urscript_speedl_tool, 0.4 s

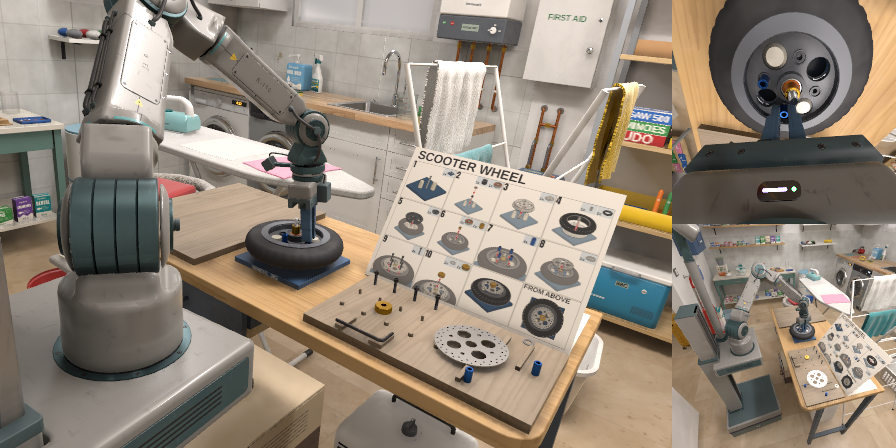R -17 401 989, 9 100 -2, 28 -1 96, 11. Base. Camera 482, 4 35 94, 99 -10 0

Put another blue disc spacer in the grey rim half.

speedl(in_tool([-0.001, -0.001, 0.000, 0.00, -0.01, 0.00]), a=5)
rq_move(196)
set_base([0.000, 0.000, 0.000])
